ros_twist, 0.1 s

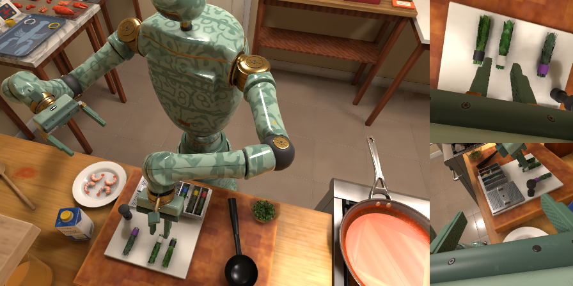R 512 -71 1160, 2 89 -46, 100 -3 -1, 110. L 604 218 1022, 40 9 -91, 22 -97 1, 29. Base. Camera 754 462 1740, -54 -28 -79, -47 88 1

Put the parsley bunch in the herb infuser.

right_twist: {linear: {x: 0.000, y: 0.000, z: 0.000}, angular: {x: 0.00, y: 0.00, z: 0.00}}
right_gripper: {position: 0.110}
left_twist: {linear: {x: 0.026, y: 0.003, z: -0.068}, angular: {x: 0.02, y: -0.03, z: 0.00}}
left_gripper: {position: 0.029}
cmd_vel: {linear: {x: 0.000, y: 0.000}, angular: {z: 0.00}}
